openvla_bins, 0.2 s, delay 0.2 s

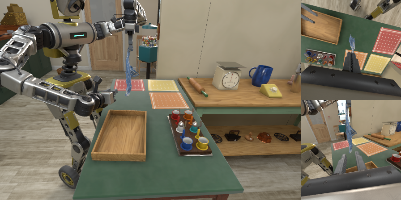R -183 -42 784, 26 -31 91, 96 3 -26, 27. L -108 -291 898, -5 89 46, -6 -47 88, 2. Base. Camera 543, 4 -89 -46

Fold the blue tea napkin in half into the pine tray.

127 127 127 129 128 130 55 127 128 126 127 146 137 0 128 128 128
